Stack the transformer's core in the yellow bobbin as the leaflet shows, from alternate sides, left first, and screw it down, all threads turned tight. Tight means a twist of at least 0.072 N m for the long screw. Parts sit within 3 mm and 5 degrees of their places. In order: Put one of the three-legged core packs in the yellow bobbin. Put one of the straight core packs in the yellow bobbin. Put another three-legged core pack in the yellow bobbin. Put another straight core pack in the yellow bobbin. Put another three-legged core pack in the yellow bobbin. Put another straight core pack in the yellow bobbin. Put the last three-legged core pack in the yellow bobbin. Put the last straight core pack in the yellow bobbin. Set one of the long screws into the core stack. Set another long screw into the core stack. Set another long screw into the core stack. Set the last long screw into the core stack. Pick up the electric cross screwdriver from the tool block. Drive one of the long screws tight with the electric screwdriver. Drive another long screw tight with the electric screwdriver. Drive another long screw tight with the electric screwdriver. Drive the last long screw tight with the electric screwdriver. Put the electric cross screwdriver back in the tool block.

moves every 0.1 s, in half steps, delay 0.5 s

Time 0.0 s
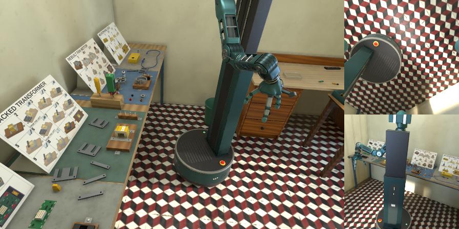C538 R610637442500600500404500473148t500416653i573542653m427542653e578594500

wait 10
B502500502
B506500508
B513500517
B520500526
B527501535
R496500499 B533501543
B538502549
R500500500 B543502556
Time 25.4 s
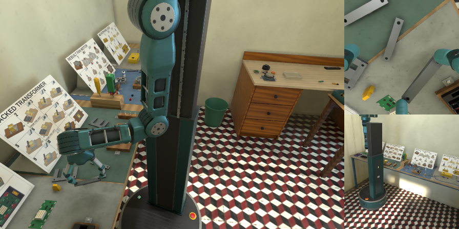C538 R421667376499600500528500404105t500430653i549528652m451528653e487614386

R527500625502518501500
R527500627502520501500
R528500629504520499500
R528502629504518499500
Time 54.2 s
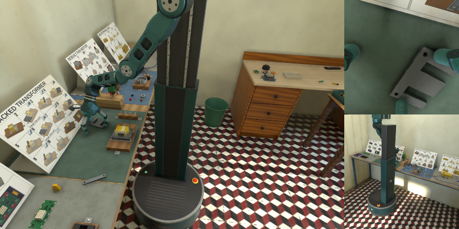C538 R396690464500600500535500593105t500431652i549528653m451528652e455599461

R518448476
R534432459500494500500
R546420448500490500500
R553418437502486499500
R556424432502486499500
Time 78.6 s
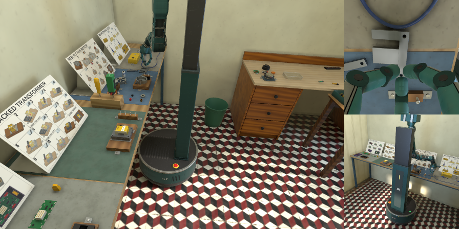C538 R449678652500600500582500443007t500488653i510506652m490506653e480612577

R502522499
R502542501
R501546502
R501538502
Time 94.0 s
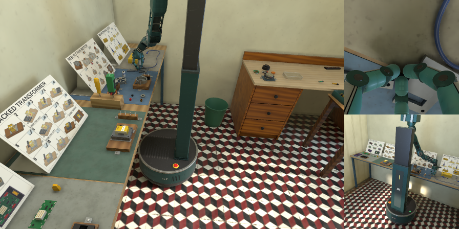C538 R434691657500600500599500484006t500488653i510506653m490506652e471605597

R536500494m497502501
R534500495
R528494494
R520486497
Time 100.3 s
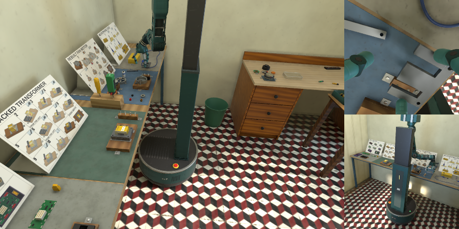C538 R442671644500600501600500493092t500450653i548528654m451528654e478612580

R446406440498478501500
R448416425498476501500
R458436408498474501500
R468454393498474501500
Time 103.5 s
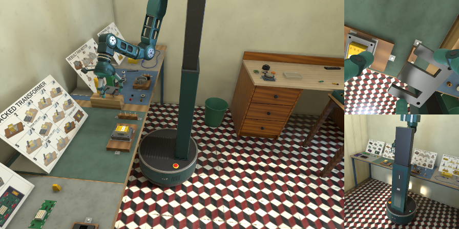C538 R423641472500600501522499598092t500450653i548528654m451528654e463608537

R519522480
hold
R500500500
R500498500
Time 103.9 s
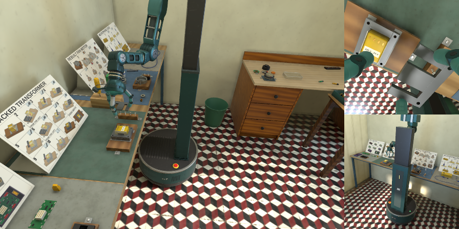C538 R436655458500600501511499599092t500450653i548528654m451528654e468608533

Rt500488500i493496498m508495498
Rt500483500i491495498m510494498
Rt500484499i490494498m512493498
Rt500488499i486492498m515491498
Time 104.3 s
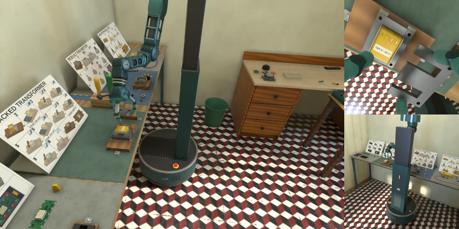C538 R440660454500600500508500600092t500450653i548528654m451528654e470608531

Rt500491500i483490498m517490498
hold
hold
hold
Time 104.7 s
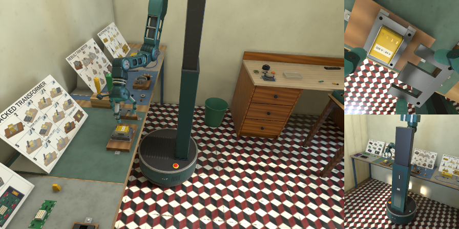C538 R440660454500600500508500600101t500437653i549528653m451528653e470608531

hold
hold
R499520498502500499500
R501542496
R502558493
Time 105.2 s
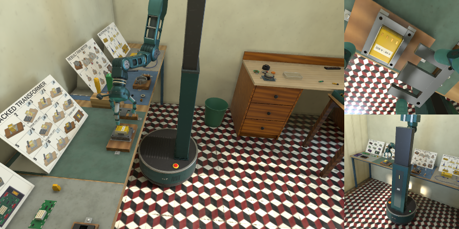C538 R440660454500600500508500600108t500426653i549528653m452528653e470608531

R500562494
R499554496
R499540498
R500520500
hold
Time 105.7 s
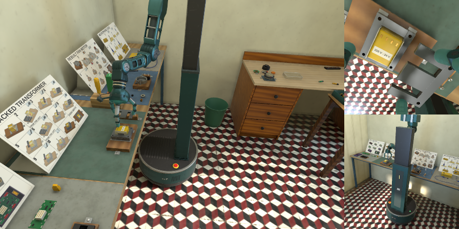C538 R440664453500600500509500600108t500426653i549528653m452528653e469608531

hold
R502500499496498501500
R501504498494498502500
R501504498
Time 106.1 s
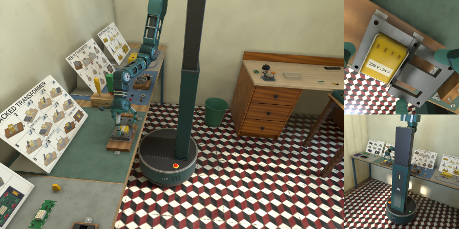C538 R440676452500600501508499600108t500426653i549528653m452528653e469607529

R500500494
R499498490
R499498490
R498498494
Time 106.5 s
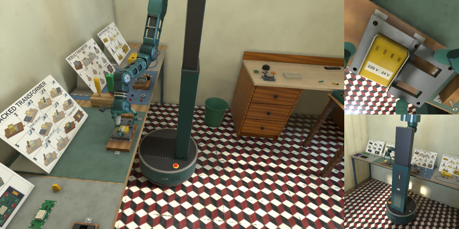C538 R440677452500600499508501600108t500426653i549528653m452528653e469607529

R499498498
hold
hold
R500496484
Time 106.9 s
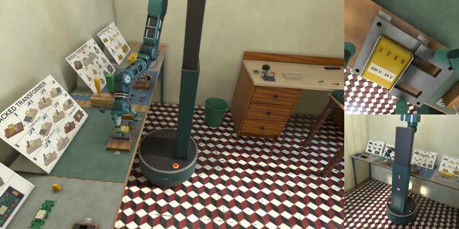C538 R440678451499600497508503600108t500426653i549528653m452528653e469607529

R497496466
R496496455
R497500459
R499498465
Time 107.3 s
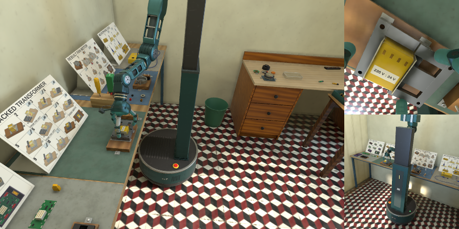C538 R440678450500600498508503600108t500426653i549528653m452528653e468606528

R499496475
R499496488
R499498496
hold
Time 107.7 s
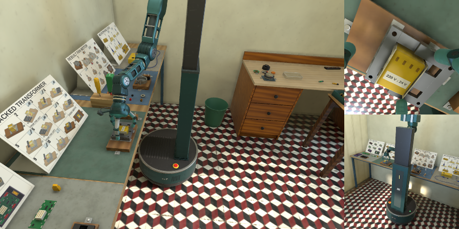C538 R439677444500600497508503600108t500426653i549528653m452528653e467603522

hold
R500500500i495497500m504498500
Ri498499500m501499500
Rt500499500i501500500m499500500
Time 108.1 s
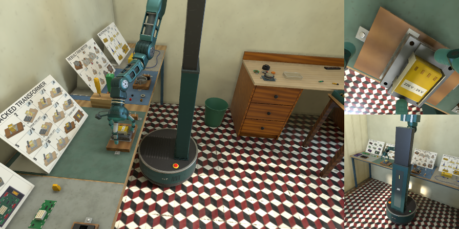C538 R439677439500600498508502600108t500426653i549528653m452528653e465599516

R500494500t500498500i501501500m499501500
R501476504t500497500i502501500m498501500
R503452510i506504500m494503500
R508426523t500499500i510506500m489506500
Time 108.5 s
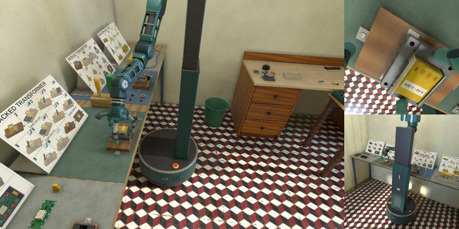C538 R439678439500600498508503600108t500426653i549528653m452528653e465599516

R515408537500500500500t500504500
R518398549t500506500
R519394553t500507500
R519394553
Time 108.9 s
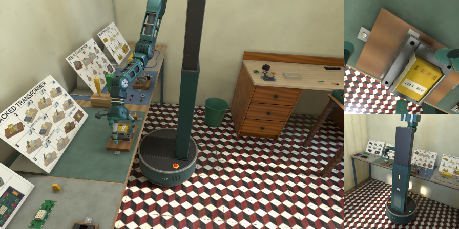C538 R439674439500600497508503600112t500423653i551529653m450529653e466601518

R518394551
R518398549
R517404545
R515422537
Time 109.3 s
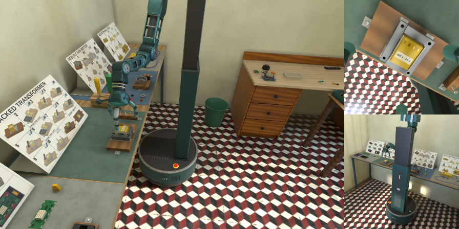C538 R442657445499600496507504600124t500426653i559534653m441534653e469606526

R512442528
R506468515
hold
hold
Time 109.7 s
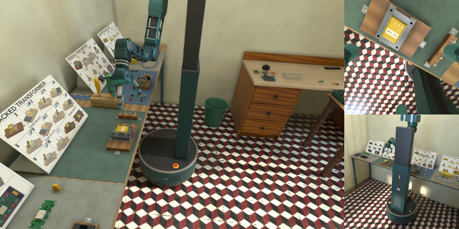C538 R445635456499600496508504600122t500430653i560535653m440535653e471608530

hold
hold
B500500495
B501500486
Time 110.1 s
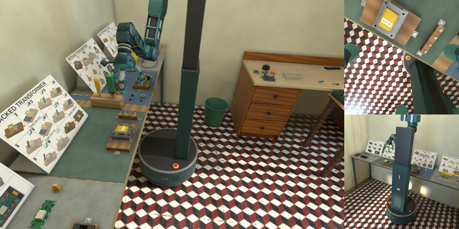C538 R448623462499600497508503600122t500430653i560535653m440535653e470607529

B502500475
R498500501 B503500464
B503500454
R497500503 B504500445
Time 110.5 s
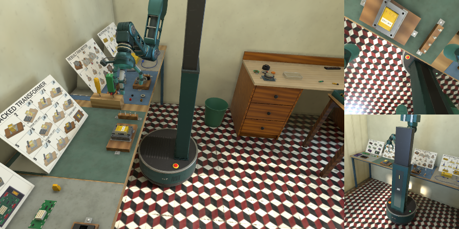C538 R448623462499600497508503600122t500430653i560535653m440535653e470607529

B504500439
B505500432
B505500426
B506500421
